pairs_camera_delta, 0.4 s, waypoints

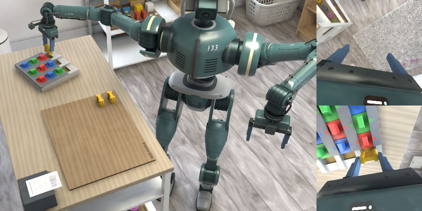R -572 -309 2030, -16 75 64, -69 -55 47, 51. L 378 124 1368, -2 74 67, 96 21 -20, 110. Base. Camera 2092, 2 -74 -67

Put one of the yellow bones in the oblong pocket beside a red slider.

R: position x=-2 y=+14 z=+10 rotation rx=-1.0 ry=-0.7 rz=-0.1 grip=-6 | L: position x=+0 y=+0 z=+0 | base forward=+0 left=+0 turn_left=+0.0
